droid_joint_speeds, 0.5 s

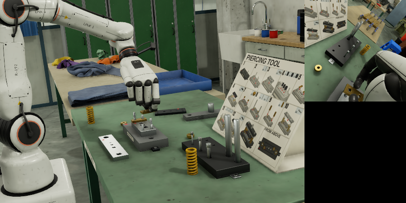R joints -25 -3 115 -65 98 88, 478 48 109, 1 1 -100, 12 -99 -1, 6, tips 25 46 155, 25 82 157, 10 64 89, -14 60 80, -31 59 72. Torso joints 397. Base. Camera 128 -1206 469, 27 93 -24, 95 -30 -9

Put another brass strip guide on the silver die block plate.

[0.04, 0.02, 0.05, 0.03, 0.05, 0.14, 1.00, 0.000, 0.000, 0.000, 0.000, 0.000, 0.000, 0.000, 0.000, 0.000, 0.000, 0.000, 0.000, 0.000, 0.000, 0.000, 0.000, 0.000, 0.000, 0.000]
